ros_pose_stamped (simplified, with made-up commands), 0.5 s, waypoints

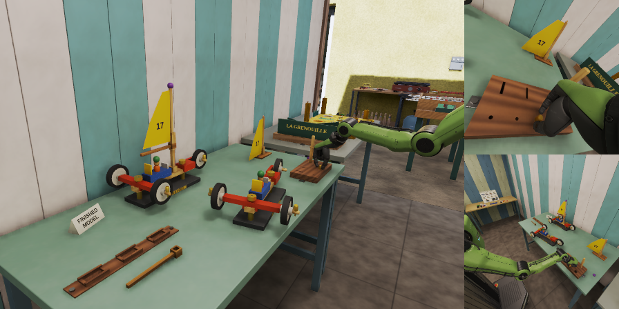R 673 -313 42, 0 0 -100, 92 -38 0, 8, tips 15 31 124, 16 64 125, 6 44 75, -10 40 66. Base. Camera 230 957 493, 56 -77 -31, -80 -60 3
pose: {position: {x: 0.6726, y: -0.3130, z: 0.0422}, orientation: {x: -0.832, y: -0.555, z: -0.001, w: 0.001}}
gripper: {position: 0.0082}
thumb: {thumb_x: 0.0153, thumb_y: 0.0308, thumb_z: 0.1242}
index: {index_x: 0.0156, index_y: 0.0642, index_z: 0.1253}
middle: {middle_x: 0.0062, middle_y: 0.0437, middle_z: 0.0746}
ring: {ring_x: -0.0098, ring_y: 0.0402, ring_z: 0.0661}
base: {forward: 0.0000, left: 0.0000, turn_left: 0.000}

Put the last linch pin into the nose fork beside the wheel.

pose: {position: {x: 0.6715, y: -0.3128, z: 0.0415}, orientation: {x: -0.832, y: -0.555, z: 0.001, w: 0.001}}
gripper: {position: 0.0000}
thumb: {thumb_x: 0.0154, thumb_y: 0.0390, thumb_z: 0.1223}
index: {index_x: 0.0161, index_y: 0.0545, index_z: 0.1234}
middle: {middle_x: 0.0063, middle_y: 0.0436, middle_z: 0.0714}
ring: {ring_x: -0.0098, ring_y: 0.0402, ring_z: 0.0631}
base: {forward: 0.0000, left: 0.0000, turn_left: -0.001}
